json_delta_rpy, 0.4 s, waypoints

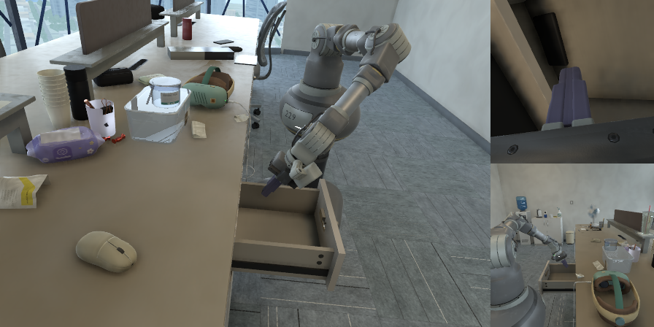R 542 231 660, 28 -41 -86, -49 72 -50, 0. Camera 1158 752 1221, -61 -61 -51, -74 67 8

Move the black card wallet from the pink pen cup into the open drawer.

{"arm": {"position": {"x": 34.3, "y": -42.5, "z": -103.1}, "rotation": {"roll": -12.5, "pitch": -8.2, "yaw": 3.0}}}
